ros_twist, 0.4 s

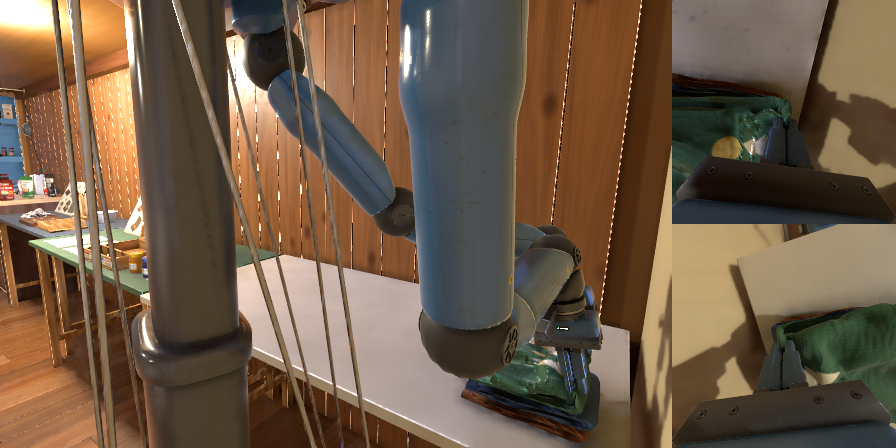R 469 -162 103, 13 -20 -97, -35 90 -24, 7. L 596 -106 103, 13 -34 -93, 34 -87 36, 6. Base. Camera -183 -459 482, 50 85 -17, 86 -50 0

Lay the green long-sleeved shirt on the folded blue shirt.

right_twist: {linear: {x: 0.007, y: -0.021, z: -0.025}, angular: {x: -0.06, y: -0.02, z: 0.00}}
right_gripper: {position: 0.004}
left_twist: {linear: {x: 0.011, y: -0.025, z: -0.025}, angular: {x: -0.04, y: -0.02, z: 0.00}}
left_gripper: {position: 0.004}
cmd_vel: {linear: {x: 0.000, y: 0.000}, angular: {z: 0.000}}
